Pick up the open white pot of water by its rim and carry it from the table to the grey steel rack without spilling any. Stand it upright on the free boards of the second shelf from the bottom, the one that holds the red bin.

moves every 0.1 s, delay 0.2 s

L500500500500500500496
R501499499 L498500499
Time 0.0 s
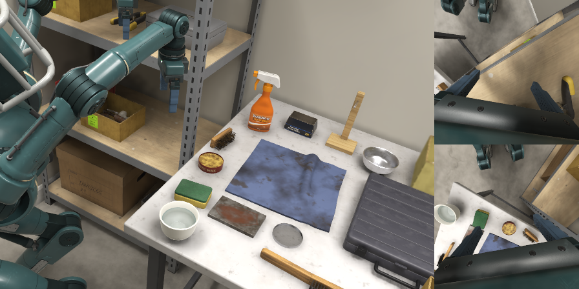C536 R486653504500600499470501595110e443619446 L437646599499600500471500596110e370622585

R502497498 L496500497500500500492
R505492495502500498500 L488499492
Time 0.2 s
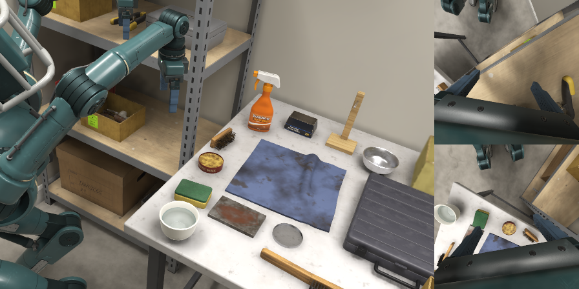C536 R486653504500600499470501595110e443619446 L437646599499600500471500596110e370622585

R510485491503501496500 L479498485500500500489
R517475485506501494500 L469499476497501497500
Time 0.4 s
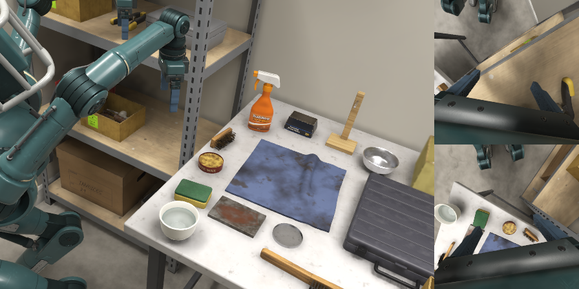C536 R486652503500600499470501595110e443619446 L436646598499600500471500596104e370622585

R522469482509501491500 L464501468494503492496
R526465479511501489500 L463506463490505489500e450526515
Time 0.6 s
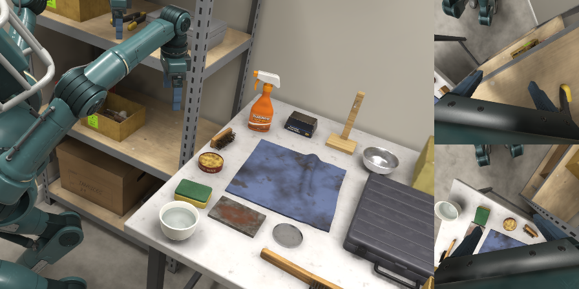C536 R489648501504600502471499596110e443618444 L431646595500600500471500596098e365623586

R526465479512502488500e502495474 L467511460489506487496
R528465479512502488500e503497475 L476520459488507486500
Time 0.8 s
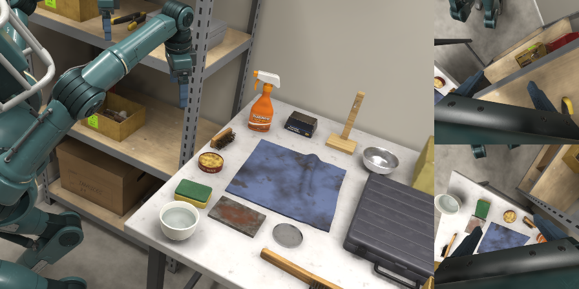C536 R495639496513599512471492595110e443616438 L421647585509599493475509596094e351629590

R528466479511502488500e502498480 L486527460488508486496
R525469481509501490500e501499489 L496532464488509487500
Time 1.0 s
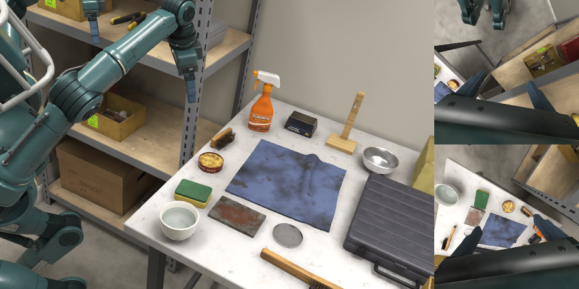C536 R500634492519596518472488595110e443616435 L417649579517598487479517596090e346633592

R520475484507501493500 L505535467488509487496
R514483489504501495500 L511537470489510487500
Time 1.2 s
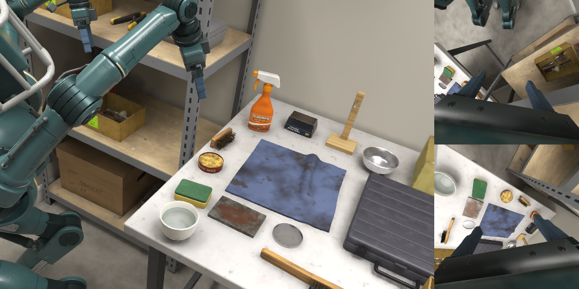C536 R506625487528592527471482594110e444615430 L415657569527593475489528595086e340649599

R508491494 L514538473490510487496
R503496498 L517538475490511487500
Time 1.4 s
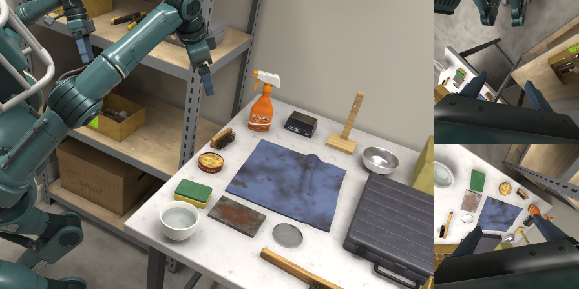C536 R510621484532590530471479594110e444616430 L417665562534588466499536593082e341661603

R501499500500500500500 L519538476490512488496
L520537475491512488500
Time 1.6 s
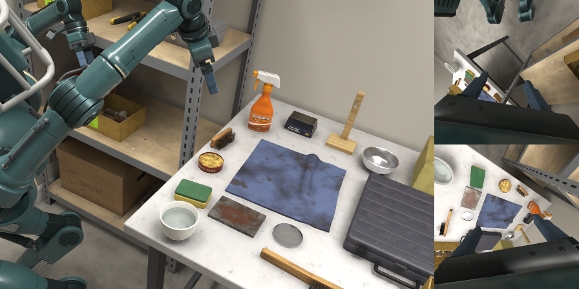C536 R511620484533590530471479594110e445616431 L419671558538583460507541591078e343667605

L520535474492513488496
L522533472493514488500
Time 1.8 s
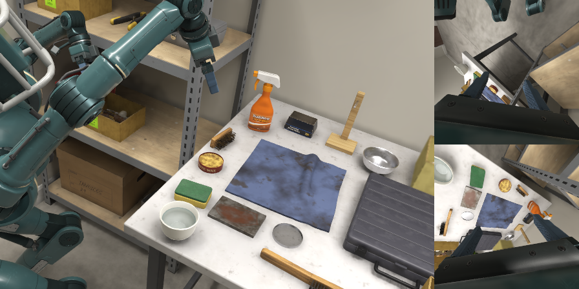C536 R511620484533590530471479594110e445616431 L423679553541577450519546587074e346680606

L524530469494514488496
L524524468495513489500e511508501
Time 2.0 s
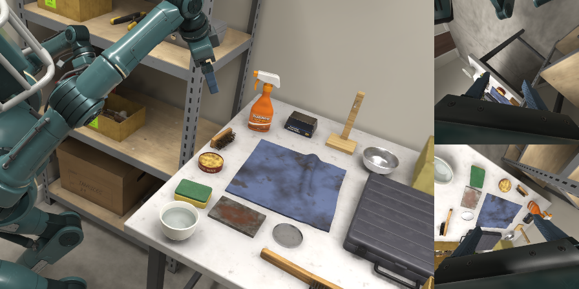C536 R511620484533590530471479594110e445616431 L428686547542570442531549582070e349690606

L523518469495512490500e527519498
L523514469496512491496e539532494
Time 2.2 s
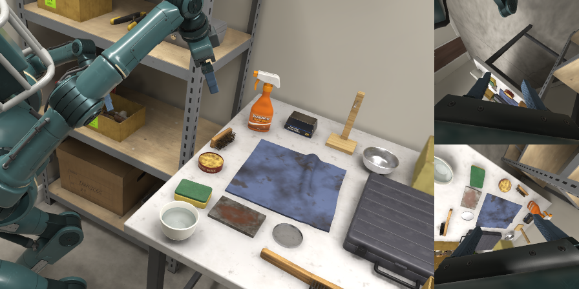C536 R511620484533590530471479594110e445616431 L433692541542564435544549576066e350694605

L525511463497514491500
L527507458497515490496
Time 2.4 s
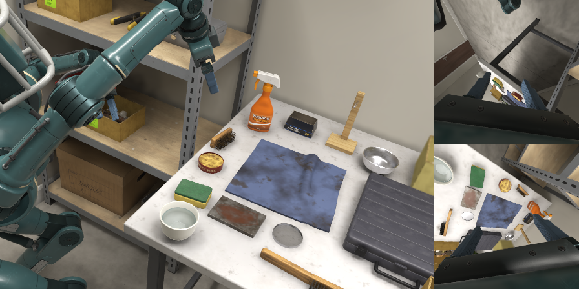C536 R511620484533590530471479594110e445616431 L438696534540558429554548570062e355697605

L528502453498516490500
L528498452499516490496
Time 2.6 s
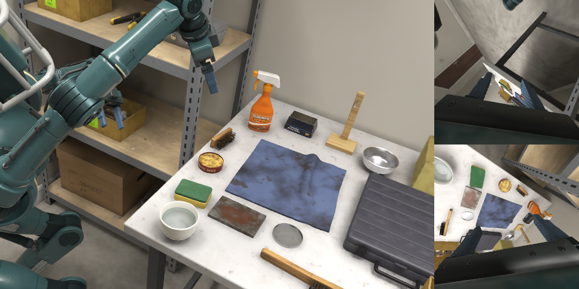C536 R511620484533590530471479594110e445616431 L443698526536554424564545562058e366705603

L527494452501515489500
L526492452503515489496
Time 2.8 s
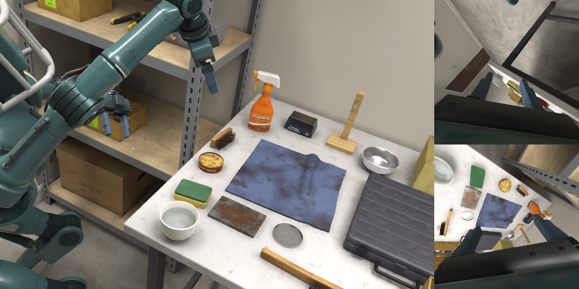C536 R511620484533590530471479594110e445616431 L450698513529550418576540551054e386714595

L526490452504514489500
L526489453506513489496
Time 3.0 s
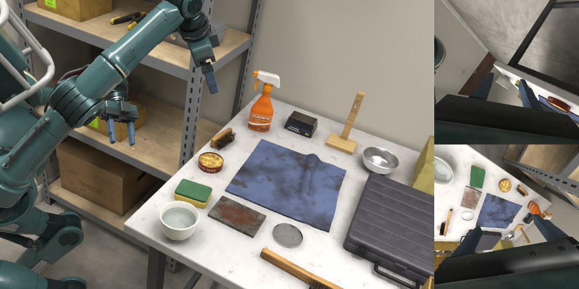C536 R511620484533590530471479594110e445616431 L454697505525549416583534545050e392715592

L526487453508513489500
L527486453509512489496
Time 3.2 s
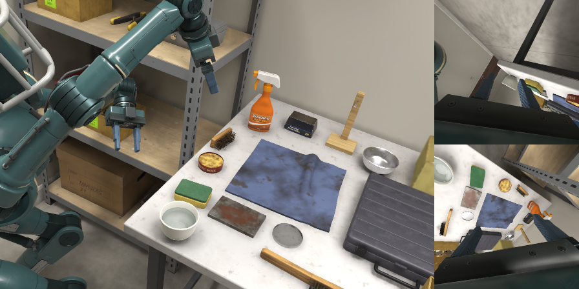C536 R511620484533590530471479594110e445616431 L461694493519551416591524534046e410713582

L526486455510511489500
L526486456512510489496
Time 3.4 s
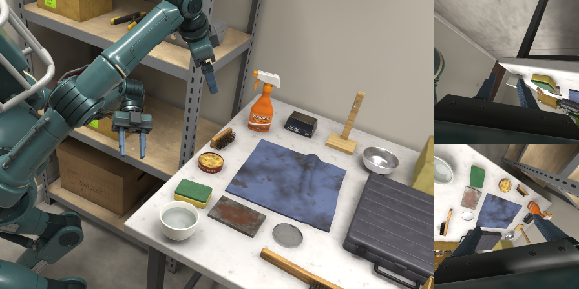C536 R511620484533590530471479594110e445616431 L467691482515555418595514527042e421708573

L526486456513508490500
L526485456514507490500
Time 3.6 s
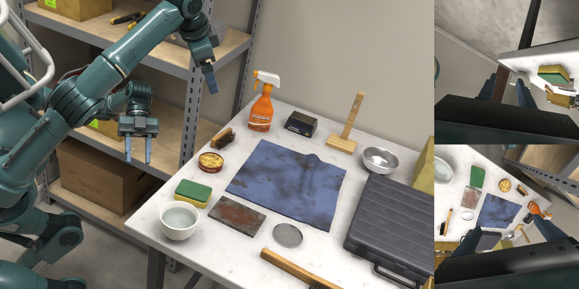C536 R511620484533590530471479594110e445616431 L472688473513560421598504519038e430701564

L526485457514506490500
L526486458514506490500
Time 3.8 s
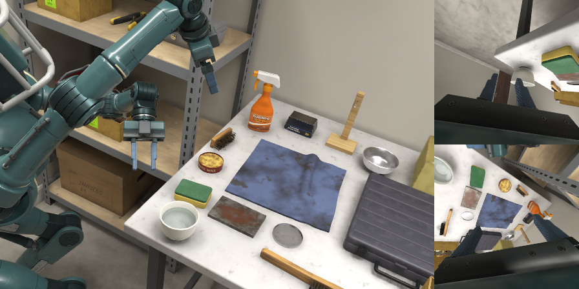C536 R511620484533590530471479594110e445616431 L477686463513567427599496513038e436692555

L523489464512504492500
L519492472509502494500
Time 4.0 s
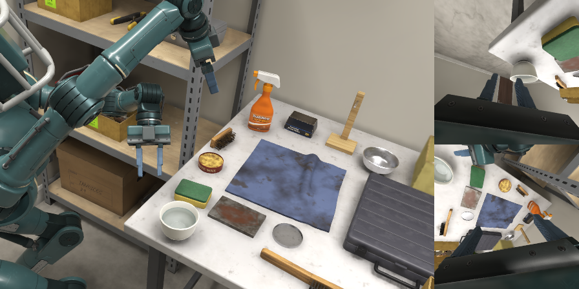C536 R511620484533590530471479594110e445616431 L481683456514572432599489509038e439687549

L513495484505501496500
L508497493
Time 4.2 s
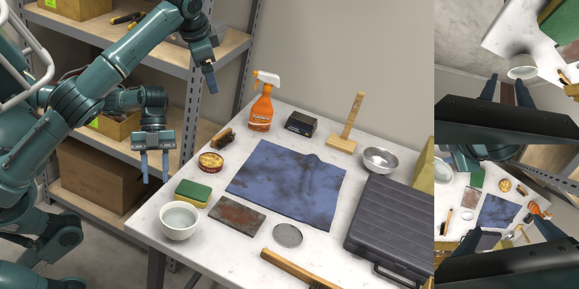C536 R511620484533590530471479594110e445616431 L485682449516577438599483504038e441679539

L504498499500499500500
hold
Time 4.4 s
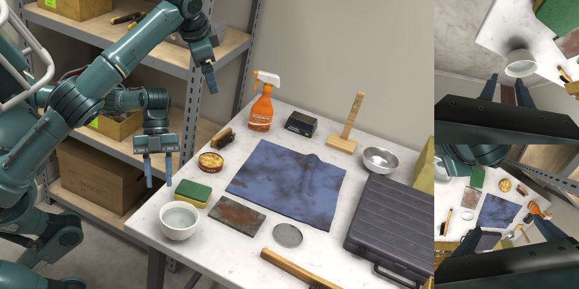C536 R511620484533590530471479594110e445616431 L488681445517578440598481503038e442675532

hold
hold
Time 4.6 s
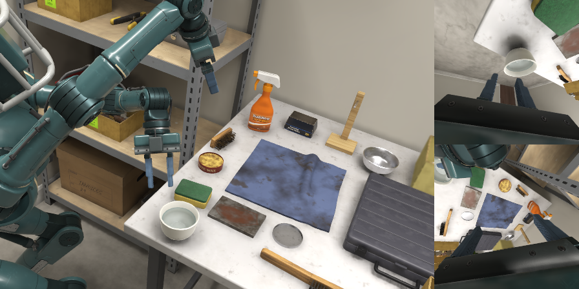C536 R511620484533590530471479594110e445616431 L488680445517578440598481503038e442674532

hold
L500501500
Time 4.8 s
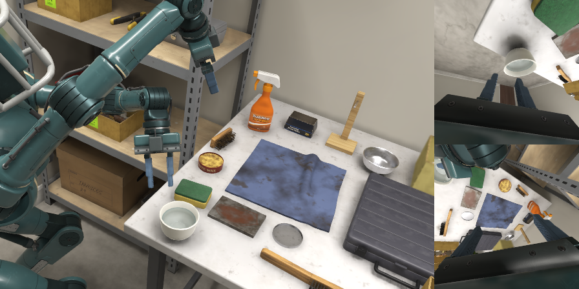C536 R511620484533590530471479594110e445616431 L488680445517578440598481504038e442674532

L500502498
L500505495
L501512489
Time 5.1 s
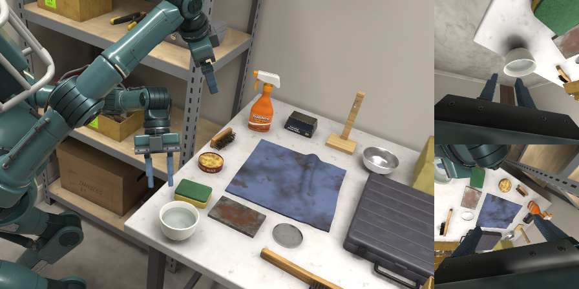C536 R511620484533590530471479594110e445616431 L488681445517578440598481504038e442675532

L502520484
L503526480
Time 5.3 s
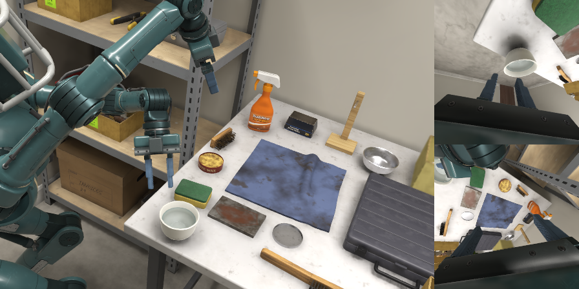C536 R511620484533590530471479594110e445616431 L488681444517578440598481504038e442675532

L504529479
L505526482
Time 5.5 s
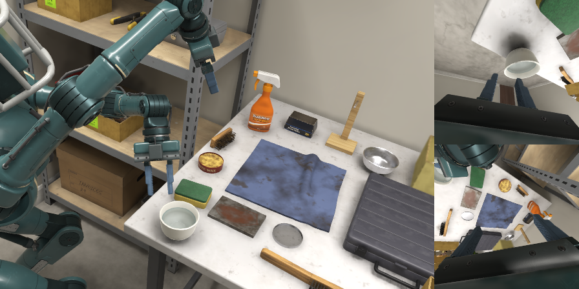C536 R511620484533590530471479594110e445616431 L489685441517578440598481504038e442677530

L504521487
L503512492
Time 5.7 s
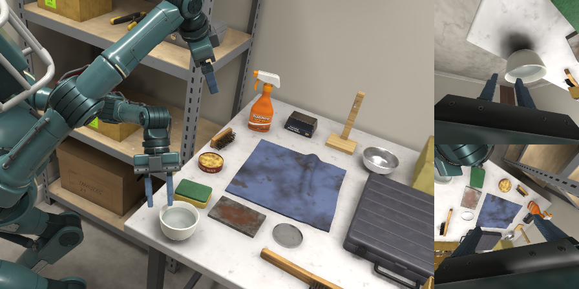C536 R511620484533590530471479594110e445616431 L489691437517578440598481504038e442679526

L501507496
L500503498
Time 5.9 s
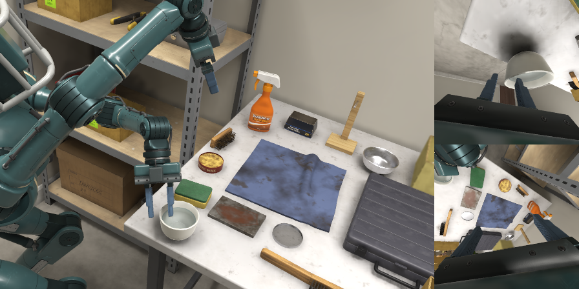C536 R511620484533590530471479594110e445616431 L490697433517578440598481504038e441682523

L500501499
hold
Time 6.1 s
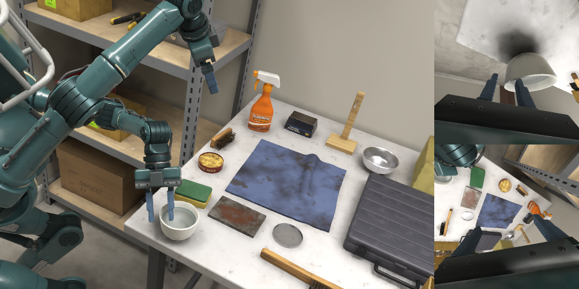C536 R511620484533590530471479594110e445616431 L491698433517578440598481504038e441682523

L500499500500500500462
hold
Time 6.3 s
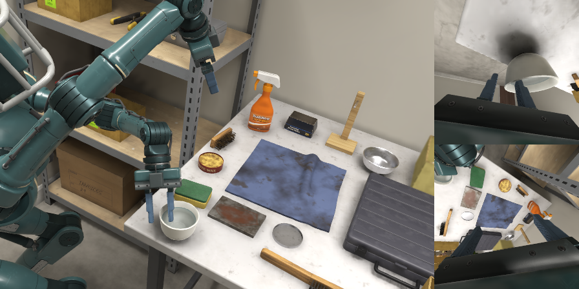C536 R511620484533590530471479594110e445616431 L491698433517578440598481504038e441682523

hold
L500500500
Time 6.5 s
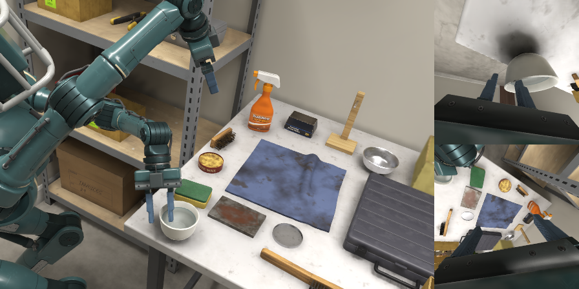C536 R511620484533590530471479594110e445616431 L491698433517578440598481504028e441682523

hold
hold
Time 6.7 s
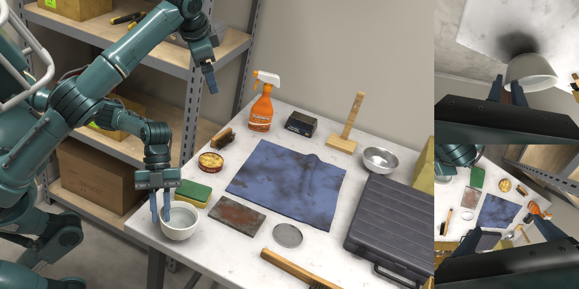C536 R511620484533590530471479594110e445616431 L491698433517578440598481504015e441682523

hold
hold
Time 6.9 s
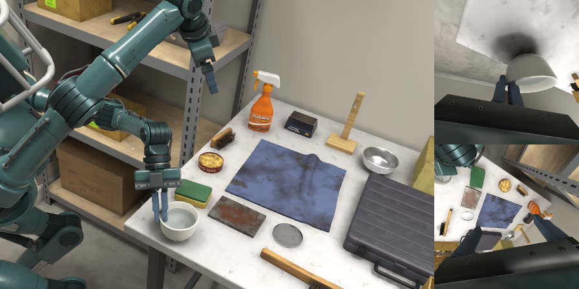C536 R511620484533590530471479594110e445616431 L491698433517578440598481504008e441682523

hold
L500499500
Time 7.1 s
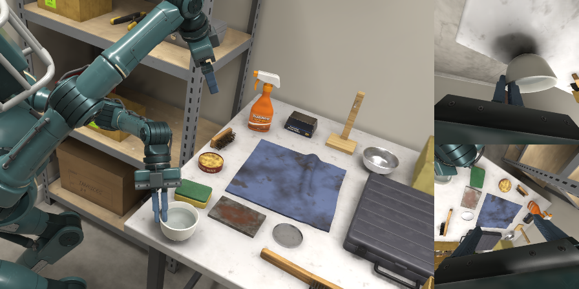C536 R511620484533590530471479594110e445616431 L491698433517578440598481504007e441682523

L500495500
L500490500
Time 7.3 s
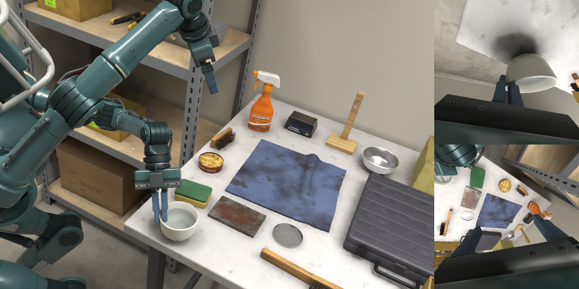C536 R511620484533590530471479594110e445616431 L491698433517578440598481504007e441682523

L500484500
L500480500
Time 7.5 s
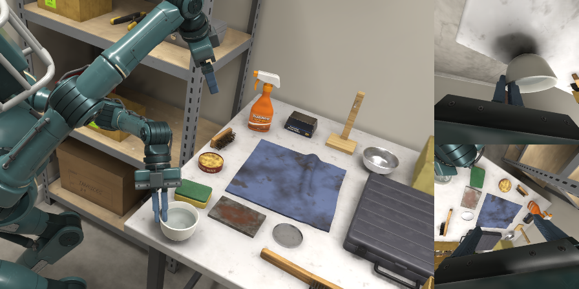C536 R511620484532590530471479594110e445616431 L491697433517578440598482504007e441681522

L500479500500500499500
R500500500 L500482500
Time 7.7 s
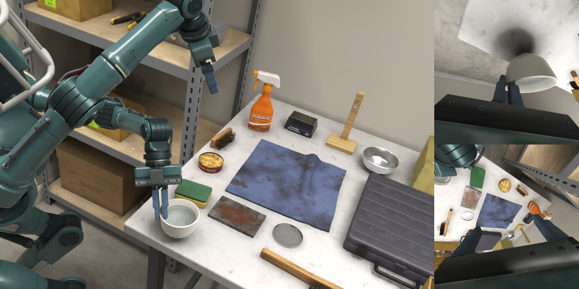C536 R511620484533590530471479594110e445616431 L491693433517579440598482504007e441679522

L500488500
L500493500
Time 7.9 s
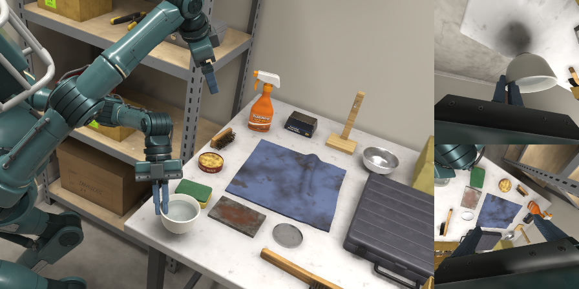C536 R511620484533590530471479594110e445616431 L491689433517578440598481504007e441676521

L500496500
hold
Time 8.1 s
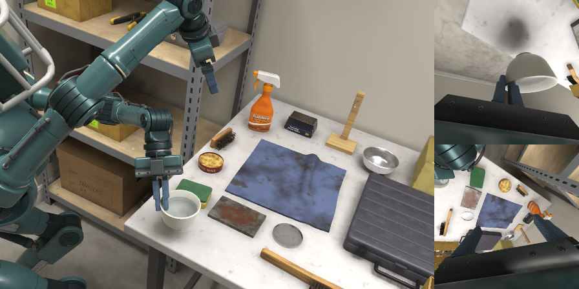C536 R511620484533590530471479594110e445616431 L491687433517578441598481504007e441675521

hold
hold
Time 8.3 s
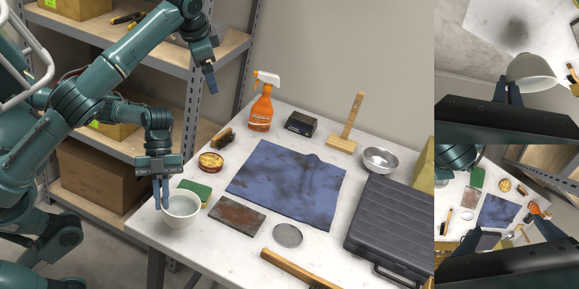C536 R511620484533590530471479594110e445616431 L491686433517578440598481504007e441675520

hold
hold
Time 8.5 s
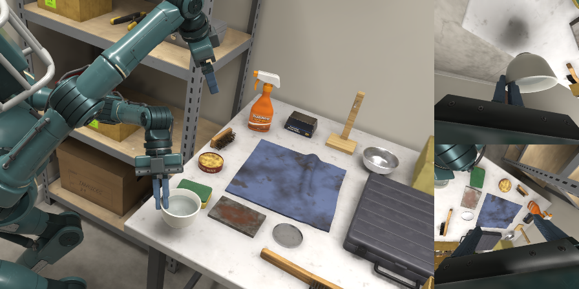C536 R511620484533590530471479594110e445616431 L491686433517578440598481504007e441675520

L499499501
L498499503e501498505
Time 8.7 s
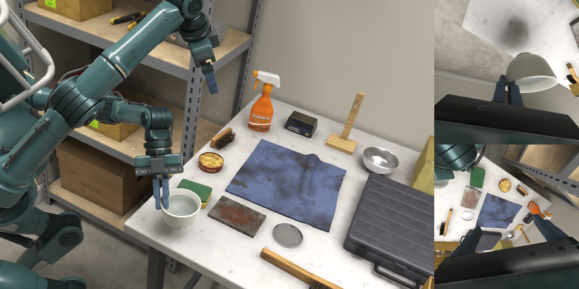C536 R511620484533590530471479594110e445616431 L491686433517578440598481504007e441675520

L496498507e501499511
L494496512
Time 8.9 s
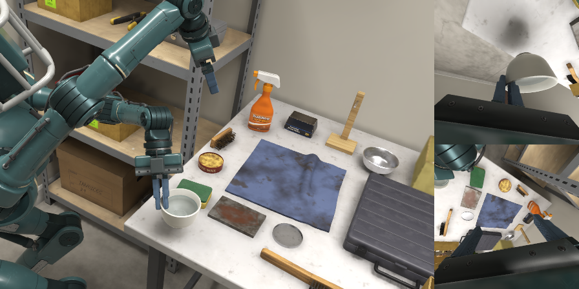C536 R511620484532590530471479594110e445616431 L491686433517578440598481504007e441675521

L489495519
L483494526
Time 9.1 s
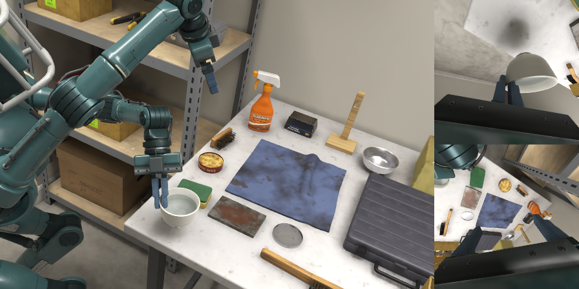C536 R511620484533590530471479594110e445616432 L489686434518578440598481504007e442675524

L478494535
L475496541
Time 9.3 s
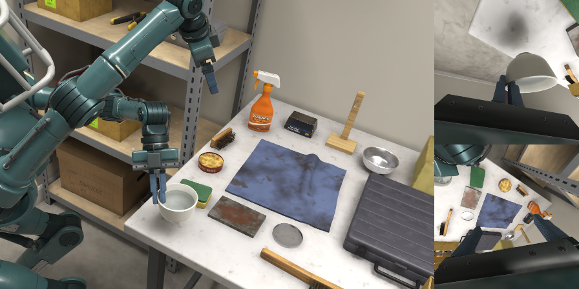C536 R511620484533590530471479594110e445616432 L488685437518578440598481504007e442676527

L473500545
L471503547
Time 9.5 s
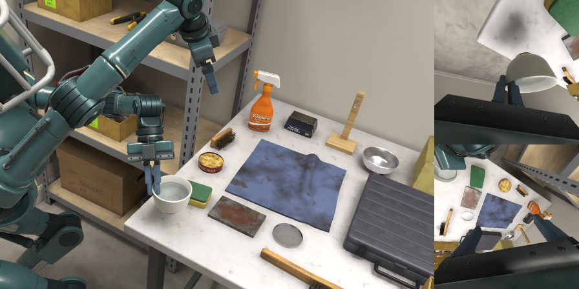C536 R511620484532590530471479594110e445616432 L483684444518578440598481504007e442678534

L471507548
L472510548e483518548
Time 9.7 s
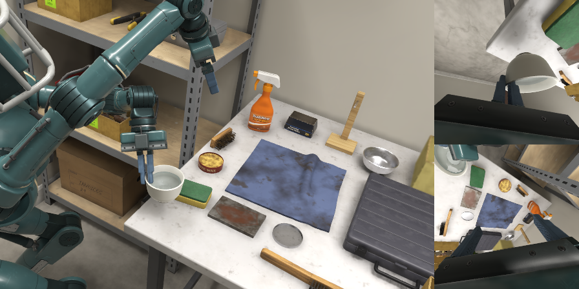C536 R511620484532590530471479594110e445616432 L476684456518578440598481504007e440683549

L473514548e479519547
L474517548e475520546
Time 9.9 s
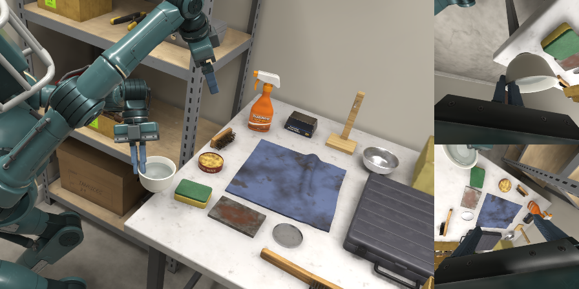C536 R511620484532590530471479594110e445616432 L470686466518578440598481504007e436687558

L475521547
L477523547
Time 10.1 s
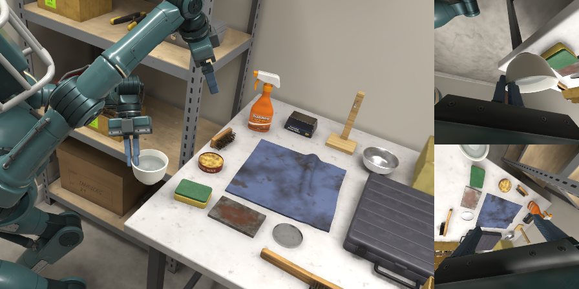C536 R511620484532590530471479594110e445616431 L464689476518578440598481504007e431691568

L479525546
L480527546500500500500
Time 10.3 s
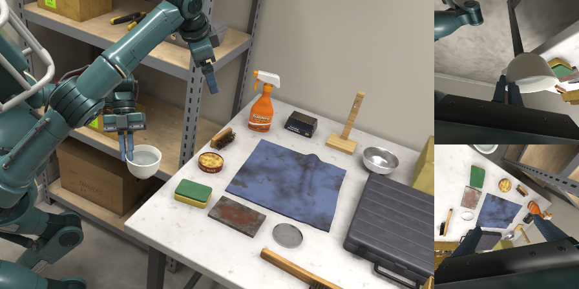C536 R511620484533590530471479594110e445616432 L459694485518578440598481504007e424696577

L483529545500498500500
L486531546500496500500
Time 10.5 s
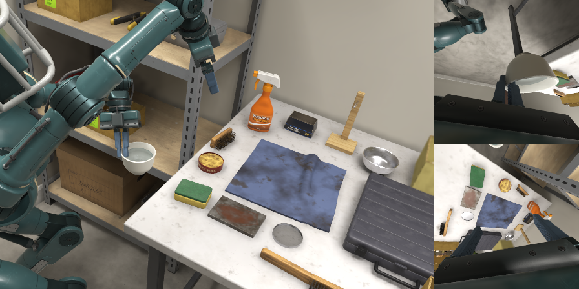C536 R511620484533590530471479594110e445616432 L454699495518578440598481504007e415700585

L489532546501495500500
L493532546501494500500
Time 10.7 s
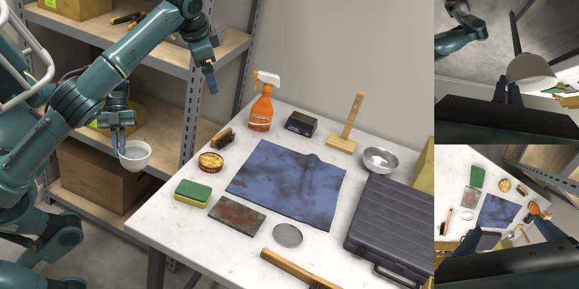C536 R511620484532590530471479594110e445616432 L451705504519578440598481506007e404704592

L498532546500494500500
L503531547500493499500
